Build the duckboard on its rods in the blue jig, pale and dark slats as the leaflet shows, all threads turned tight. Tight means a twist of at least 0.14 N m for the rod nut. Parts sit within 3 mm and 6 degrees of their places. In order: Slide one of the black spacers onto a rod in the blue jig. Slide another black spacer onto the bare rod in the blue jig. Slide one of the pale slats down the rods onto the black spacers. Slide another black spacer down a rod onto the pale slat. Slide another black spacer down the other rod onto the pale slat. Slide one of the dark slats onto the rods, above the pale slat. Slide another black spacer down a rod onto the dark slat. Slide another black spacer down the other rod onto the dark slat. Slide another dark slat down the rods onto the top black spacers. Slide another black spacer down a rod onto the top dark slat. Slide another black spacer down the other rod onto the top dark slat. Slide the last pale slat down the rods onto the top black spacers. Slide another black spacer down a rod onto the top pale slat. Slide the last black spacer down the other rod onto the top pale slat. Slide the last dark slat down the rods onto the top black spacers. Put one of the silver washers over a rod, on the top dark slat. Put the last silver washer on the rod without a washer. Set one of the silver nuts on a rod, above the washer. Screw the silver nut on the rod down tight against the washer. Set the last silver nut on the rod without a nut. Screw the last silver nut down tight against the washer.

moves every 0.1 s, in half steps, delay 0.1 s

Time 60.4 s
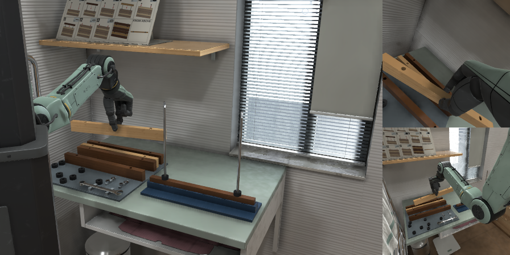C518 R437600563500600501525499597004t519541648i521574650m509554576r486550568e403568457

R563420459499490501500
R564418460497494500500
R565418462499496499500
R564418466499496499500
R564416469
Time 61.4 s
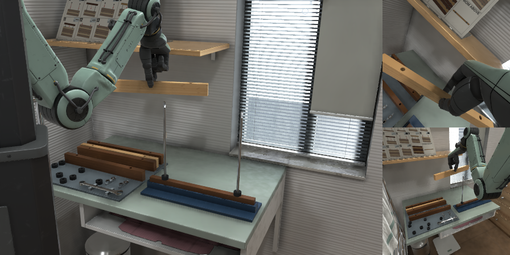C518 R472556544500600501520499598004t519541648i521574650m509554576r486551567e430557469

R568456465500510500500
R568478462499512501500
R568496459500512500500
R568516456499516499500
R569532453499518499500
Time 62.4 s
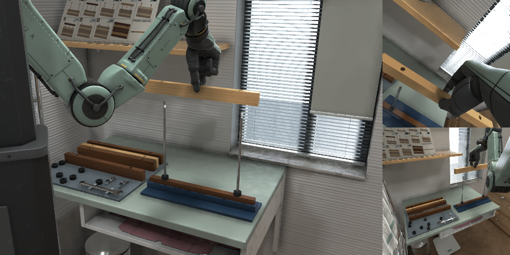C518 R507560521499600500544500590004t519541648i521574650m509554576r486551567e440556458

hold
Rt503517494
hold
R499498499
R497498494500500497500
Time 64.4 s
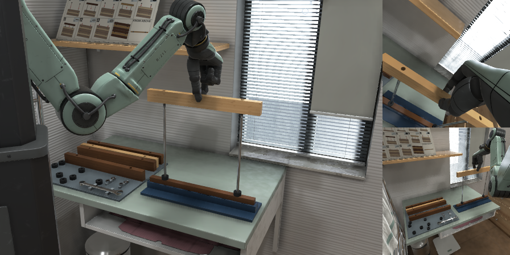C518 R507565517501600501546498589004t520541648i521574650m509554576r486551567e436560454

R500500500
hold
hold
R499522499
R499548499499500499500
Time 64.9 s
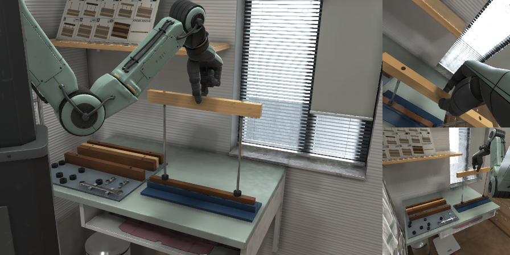C518 R507566517501600501546498589004t520541648i521574650m509554576r486551567e436560454

R499578499
R500596500
R500608500
R500608500
R497608500
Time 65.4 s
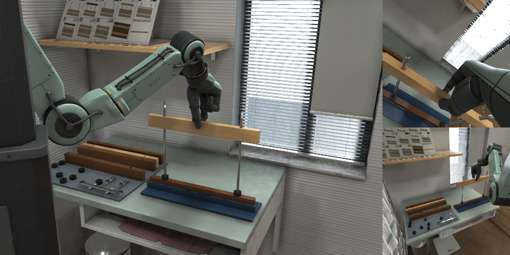C518 R507591517501600500546499589004t520541648i521574650m509554576r486551567e426565449

R497608500
R499608499
R500602500
R500584500
R500558500t503513496i502488496
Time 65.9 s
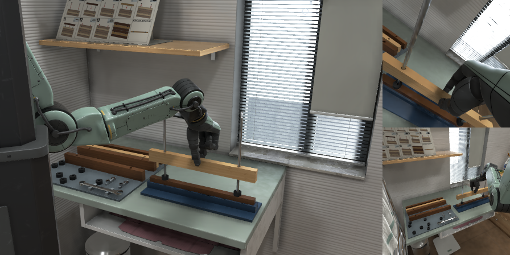C518 R507621517501600500546500589004t520541648i521574650m509554576r486551567e421567447

R500530500t501504499i501496499
R499510499t500499500i500501500
hold
R500500500t500499500
Rt500499500i500500499
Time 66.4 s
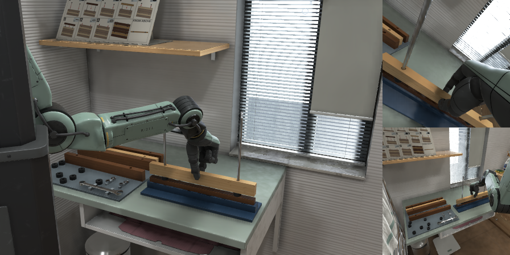C518 R507627517501600501546499589007t520539649i521576650m509554576r486551567e421567446

Rt500497500i500502500
Rt500492500i499507500m500499504r500499503
Rt500491500i499508500m500500507r500497507
Rt500494500i499504500m499500507r500497508
Rm499500507r500499507
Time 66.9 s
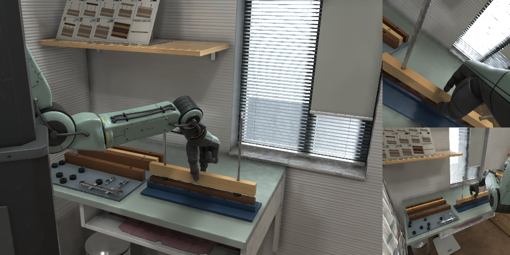C518 R507627517502600501546499589018t520530649i521583650m509553581r487549572e421567446

R499490499m500499506r500500505
R497464500m500499504r500500504
R490448498501502501500m500500503
R473456495503506503500
R451472488503510503500
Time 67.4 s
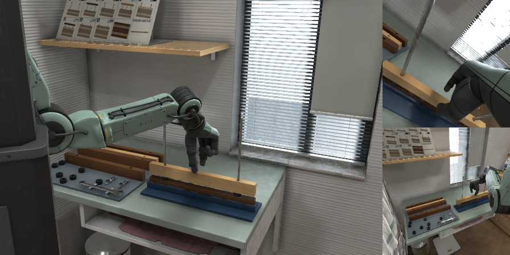C518 R504618516501600502548498588019t520529649i520583650m508552589r487548580e418568445

R426484481504514504500
R406494478505518506500
R399498481507520507500
R397502491507522507500
R402506506507522507500
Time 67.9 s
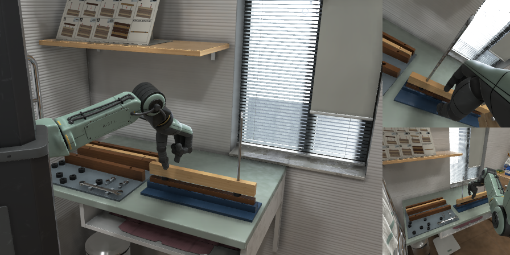C518 R482615512498600507561496579019t520529649i520583650m508552589r487548580e401572436

R407510520507520507500
R411516536508520509500
R413520547510520507500
R417520557508520506500
R421522562507520507500
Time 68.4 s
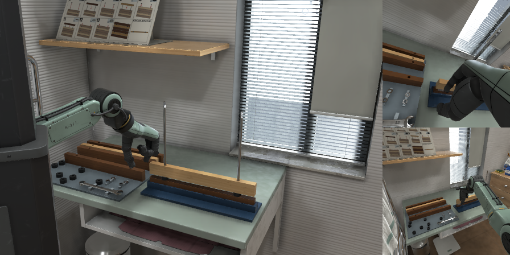C518 R455619524494599516577495563019t520529649i520583650m508552589r487548580e387572423

R421526562508520509500
R418526562510520507500
R417526560508520506500
R417526557507520507500
R417528554508520509500
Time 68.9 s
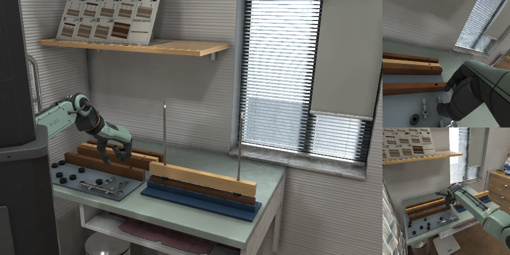C518 R435626539493597523587495548019t520529649i520583650m508552589r487548580e390572424

R414530554510520507500
R413532553507520507500
R416530550507520507500
R420528549507518507500
R426526544507516507500
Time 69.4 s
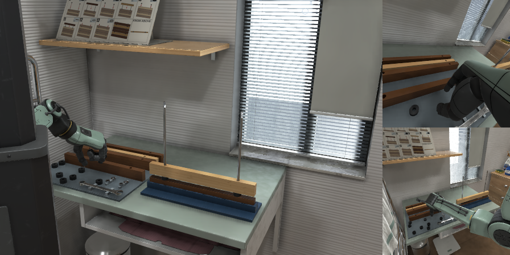C518 R409635556493594532596498529019t520529649i520583650m508552589r487548580e391572440

R443520533505514506500
R465512521503508506500
R484504509
hold
R501500499500500500500
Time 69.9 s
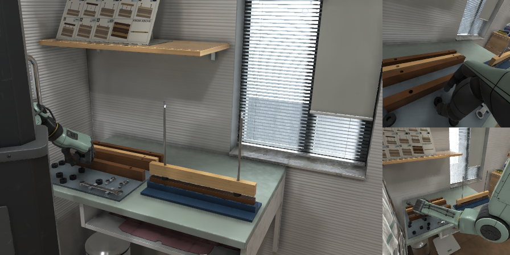C518 R400638561492593535598500522019t520529649i520583650m508552589r487548580e389571447

hold
hold
R498516510
R496528517
R497526514
R497520506t500501500i500499500
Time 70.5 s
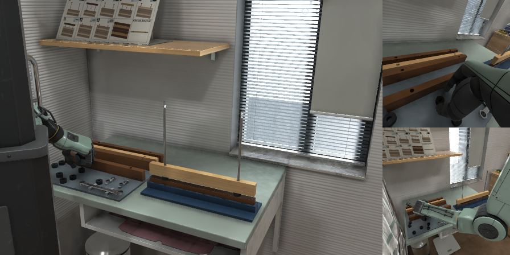C518 R400641563492593535598500522019t520529649i520583650m508552589r487548580e389571450

R499516501t500505500i500495500
R500512500t500508500i501492500
R500508500t500510500i501490500
Rt500503499i500497499r500500499
Rt501509498i501494498m500500497r500500497
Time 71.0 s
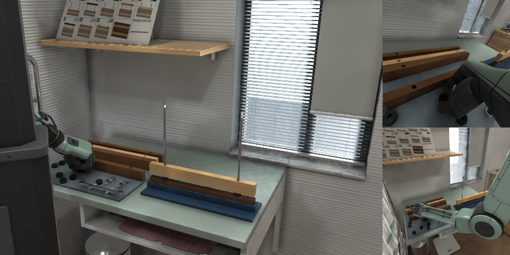C518 R400645564492593535598500522010t520534649i521575650m508552589r487548580e389570452

R503504500t500511497i501491497m500500496r500500496
Ri501492498
Rm500500496r500500497
R501498499m500500496r500500497
R503472497m500500496r500500497
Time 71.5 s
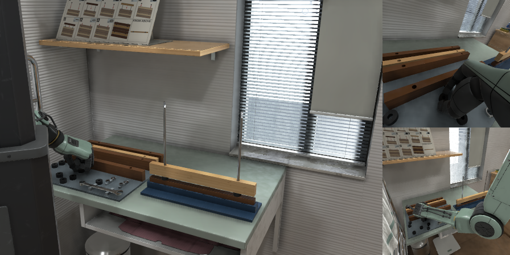C518 R400645564492593535598500522008t520536649i521573649m508553585r487548575e389570452

R507442496500498500500t501509498i501495499m500500496r500501497
R522426483500492500500t502507498m500500496r500501497
R538426465500486500500t502508498r500501497
R550428457500482500500t502508498i501492498m500500497r500501497
R556432451500480500500t501509498m500501497
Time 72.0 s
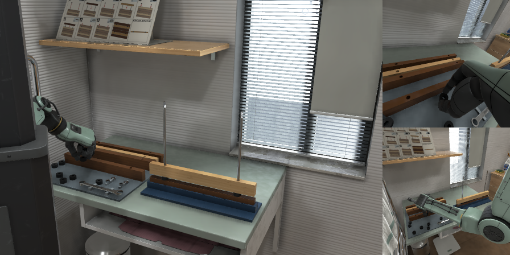C518 R406629559489593534596500529007t520537648i521574650m508553578r486550570e392572439

R559432449500480500500i501491497r500501498
R557430450501482499500m500501499r500502499
R556428451501486499500
R553428451500488500500
R552426453499490499500
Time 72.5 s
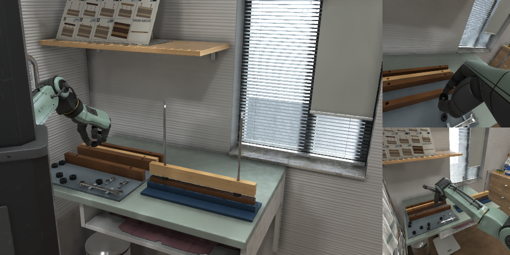C518 R421609545484593532590500544007t519537648i521574649m508554576r486552567e391572425

R550424454499492499500
R547424454500494500500
R546422455500496500500
R546422455
R547422457
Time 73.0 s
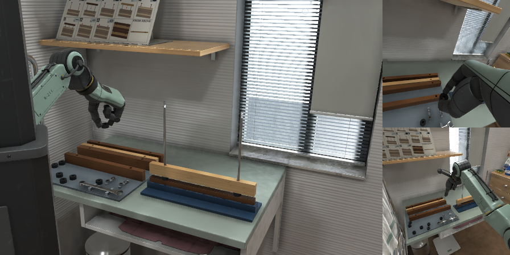C518 R434587531482593532586500550007t519537648i521574649m508554576r486552568e389572424

R554426461499502499500
R561432466497506500500
R568446476499510501500
R574460486499514501500
R581474494497516500500t501508498i501493498
